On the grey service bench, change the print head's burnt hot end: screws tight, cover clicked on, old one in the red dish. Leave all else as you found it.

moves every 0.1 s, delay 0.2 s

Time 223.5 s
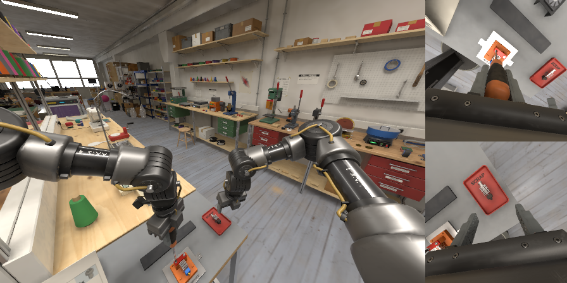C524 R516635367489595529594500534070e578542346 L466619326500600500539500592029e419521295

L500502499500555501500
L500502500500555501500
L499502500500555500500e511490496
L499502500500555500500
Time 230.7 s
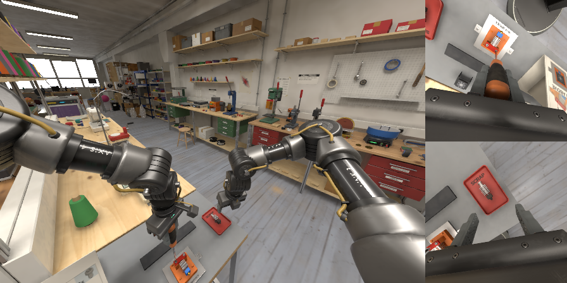C524 R516635367489595529594500534070e578541346 L466619326500600500455500410029e426513291

hold
hold
hold
L500498500
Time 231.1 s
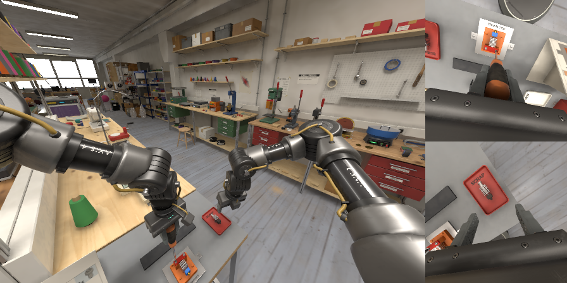C524 R516635367489595529594500534070e578541346 L466619326500600500430500429029e427512291

L500495500500496500500
L500495500500477500500
L499497499500456500500
L499499499500445500500
L499500500500443500500
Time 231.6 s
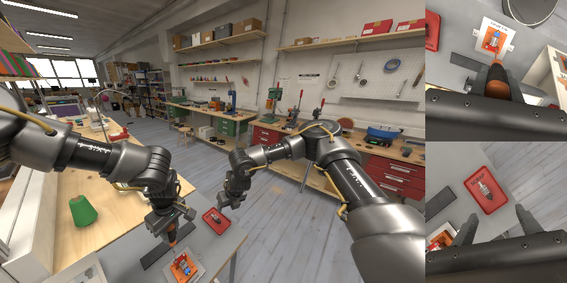C524 R516635367489595529594500534070e578541346 L466618326500600500446500416029e426512290

L500500500500443500500
L500500500500442500500
L500500499500442500500e494510504
L500500499500442500500
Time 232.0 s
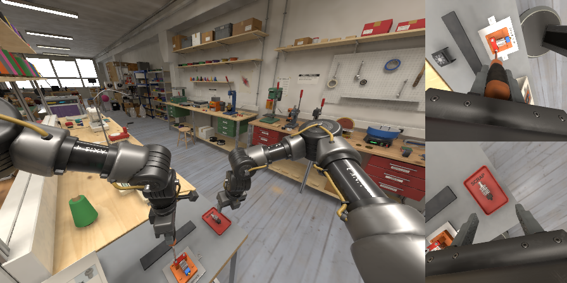C524 R516635367489595529594500534070e578541346 L466618326500600500515500401029e421517293

L500500499500442500500
L500500499500443500500
L500500500500442500500
L501500500499442500500
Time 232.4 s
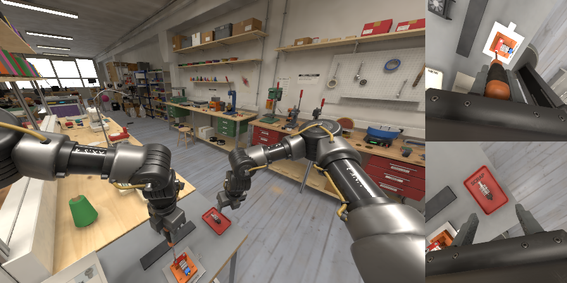C524 R516635367489595529594500534070e578541346 L466618326500600500588500453029e418521294

L501500499499442500500e498510504
L501500499500443501500
L500499500500442501500e500503501
L500499500500443500500e500500500
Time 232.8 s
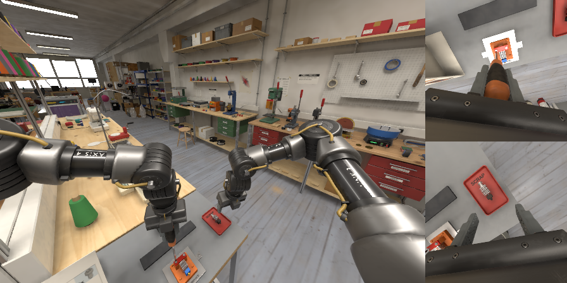C524 R516635367489595529594500534070e578541346 L466618326500600500594500534029e416527296

L500500500500442500500
L500500499500442500500e500500500
L500500500500443500500e501499500
L501499500500443500500e502497499
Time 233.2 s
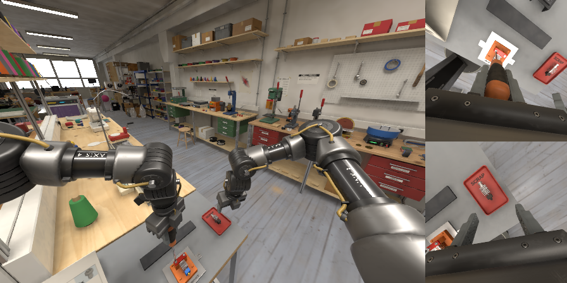C524 R516635367489595529594500534070e578541346 L466618326500600500538500592029e415528297

L501500500500442500500e501499500
L500500500500442500500e500501500
L499500500500442500500e500499500
L499501500500447500500
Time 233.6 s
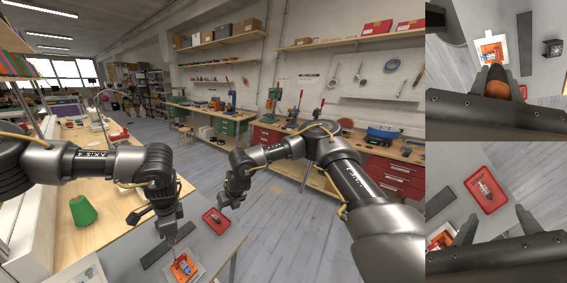C524 R516635367489595529594500534070e578542346 L466618326500600500458500591029e416528297

L500502500500465500500
L500505500500490500500
L500504500500521500500e503496499
L500503499500544500500e505490497
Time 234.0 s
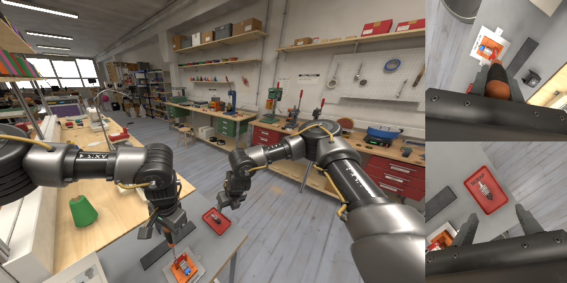C524 R516635367489595529594500534070e578542346 L466619326500600500414500550029e416529297

L500503499500556500500
L500502499500559500500
L500502499500559500500
L500502499500558500500
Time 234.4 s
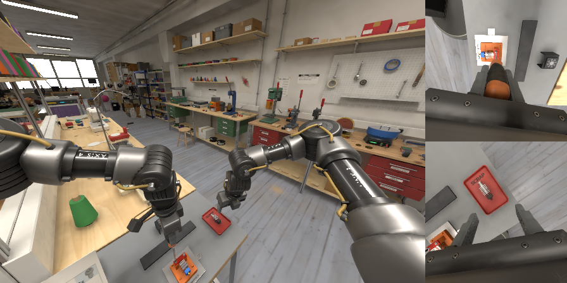C524 R516635367489595529594500534070e578541346 L466619326500600500458500591029e417526297

L500502499500558501500
L500502499500559501500
L499502499500559500500
L499502500499559500500e508489496
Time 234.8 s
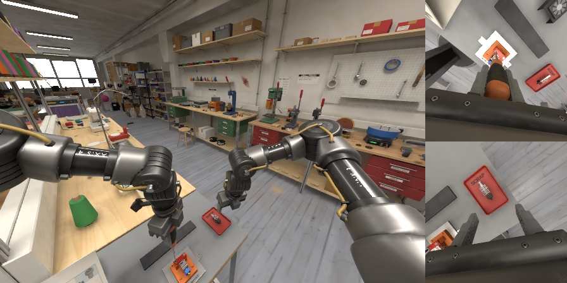C524 R516635367489595529594500534070e578541346 L466619326500600500538500592029e418523295

L499502500500559500500
L499502500500559501500
L499502499500558501500e512488496
L499502500500558501500
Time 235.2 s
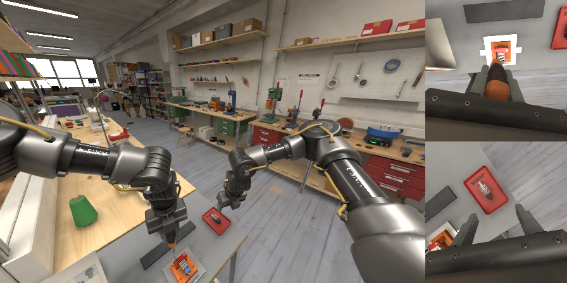C524 R516635367489595529594500534070e578541346 L466619326501600500594499534029e421518293

L499502500500559500500
L499502500500559500500e506497499
L499502500500558500500
L499502500500558500500e502501501
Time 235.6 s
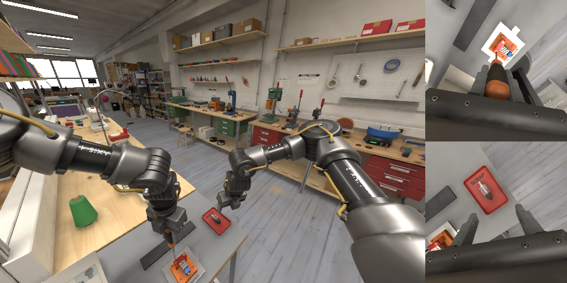C524 R516635367489595529594500534070e578542346 L466619326500600500588500453029e425514292

L500502500500559500500
L500502500500559500500e500503502
L500502500500559500500e500503501
L500502500500558500500e500503501
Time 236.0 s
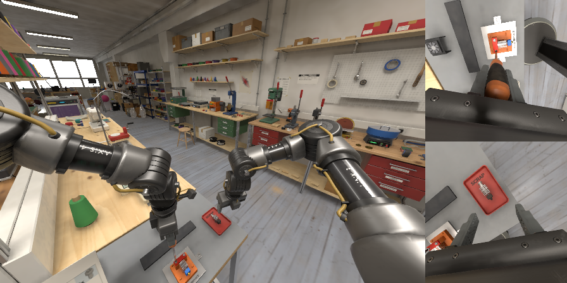C524 R516635367489595529594500534070e578542346 L466619326500600500525500403029e426513291

L500502500500559500500e499503502
L500502500500554500500
L500502500500535500500
L500502500500514500500
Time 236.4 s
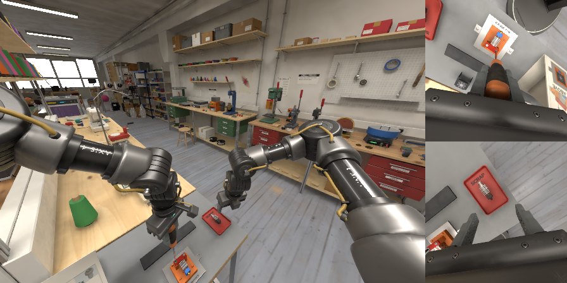C524 R516635367489595529594500534070e578542346 L466619326500600500446500416029e426513291

hold
L500502500500501500500
hold
L499500500
L500496500
L500494500500488500500
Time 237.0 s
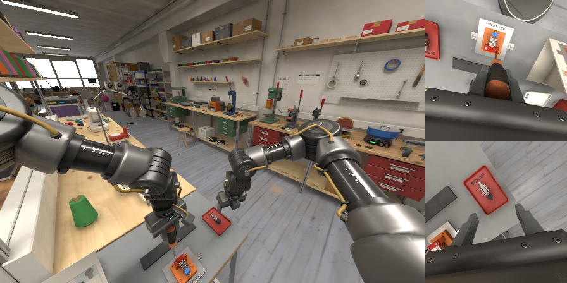C524 R516635367489595529594500534070e578542346 L466620326500600500430500429029e427513291

L500495500500466500500
L499499499500449500500
L499500499500443500500
L500500500500442500500
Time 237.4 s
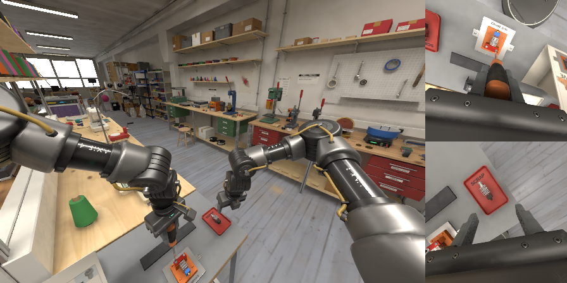C524 R516635367489595529594500534070e578542346 L466618326500600500446500416029e425513291

L500500500500442500500
L500500500500442500500
L500500499500443500500e494509503
L500500499500442500500
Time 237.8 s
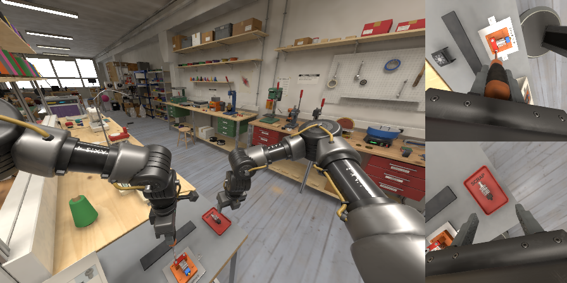C524 R516635367489595529594500534070e578542346 L466618326500600500515500401029e421518293

L500499499500442500500
L500500499500442500500
L500500499500443500500
L501500499499443500500
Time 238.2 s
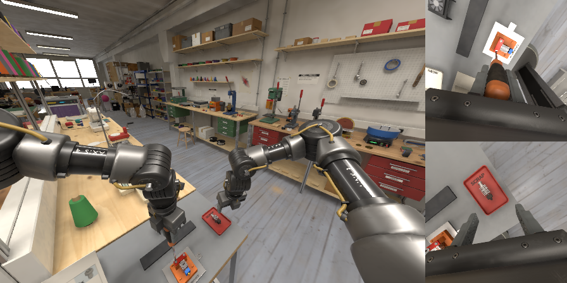C524 R516635367489595529594500534070e578541346 L466618326500600500589500454029e418522295

L501500500500443500500e498509503
L501500500500442501500
L501500500500443500500e501501501
L500500500500442500500
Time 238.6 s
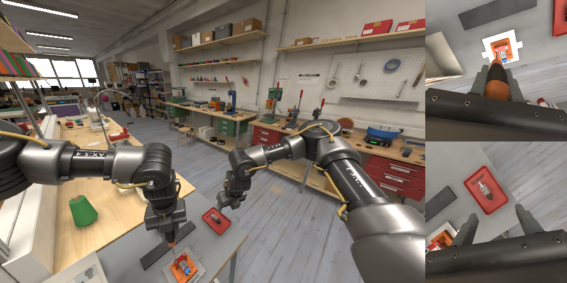C524 R516635367489595529594500534070e578541346 L466618326500600500594500534029e416527296

L500500499500443500500e501497499
L500500500500442500500e501498499
L500499500500442500500
L500499500500442500500e500500500
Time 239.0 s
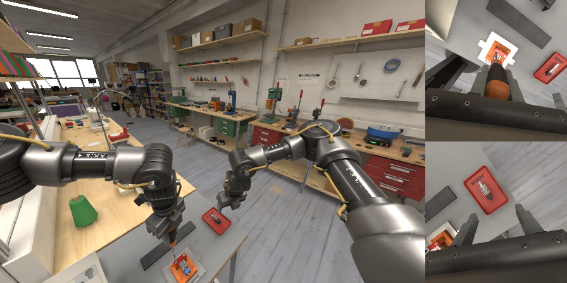C524 R516635367489595529594500534070e578542346 L466618326500600500539500592029e416528297

L500500500500443500500
L500500500500443500500e502496499
L500500500500442500500e501499500
L500501500500454500500
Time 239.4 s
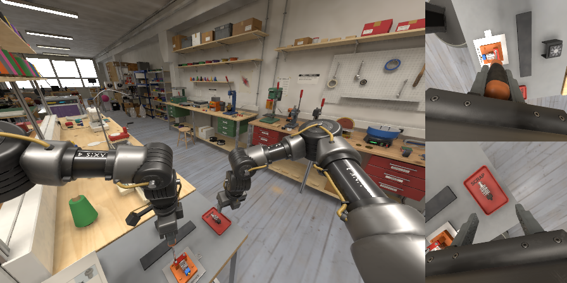C524 R516635367489595529594500534070e578541346 L466618326500600500459500591029e416528297

L500505500500476499500
L500506500500506499500
L500503500500534500500e504493498
L500503499500552500500
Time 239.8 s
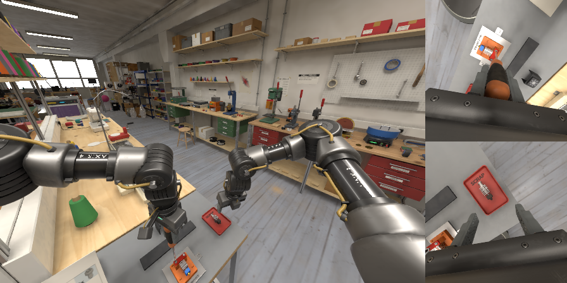C524 R516635367489595529594500534070e578541346 L466619326500600500413500550029e415530297

L500502499500558500500
L500502499500559501500
L500502499500559501500
L499502499500559500500
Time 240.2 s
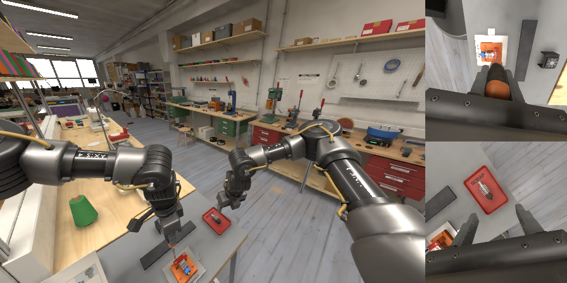C524 R516635367489595529594500534070e578541346 L466619326501600500449500586029e416526296

L499502499500558500500
L499502499500558501500
L500502500500559501500e511488497
L499502500500559501500
